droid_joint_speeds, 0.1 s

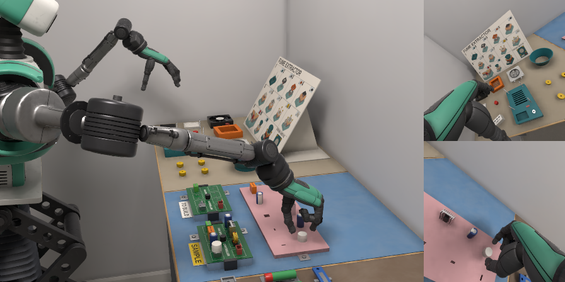R joints 107 59 -122 80 -108 37 -134, 626 -395 45, 0 0 -100, 98 -17 0, 19, tips 15 23 124, 15 71 125, 7 43 74, -10 40 66, -21 39 59. L joints 34 56 1 121 56 -98 25, 478 332 233, 0 0 -100, -100 0 0, 96, tips 15 12 123, 21 -106 124, 4 -106 125, -13 -107 122, -28 -104 102. Torso joints 235. Base. Camera 141 -1266 622, 28 89 -35, 95 -32 -4

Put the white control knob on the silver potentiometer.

[-0.09, -0.02, -0.01, -0.03, -0.06, -0.08, 0.07, 0.80, 0.000, 0.000, 0.000, 0.000, 0.000, 0.000, 0.000, 0.000, 0.000, 0.000, 0.000, 0.000, 0.000, 0.000, 0.000, 0.01, 0.00, -0.01, 0.00, 0.00, 0.00, 0.00, 0.00, 0.000, 0.000, 0.000, 0.000, 0.000, 0.000, 0.000, 0.000, 0.000, 0.000, 0.000, 0.000, 0.000, 0.000, 0.000, 0.000, 0.000, 0.000, 0.00]
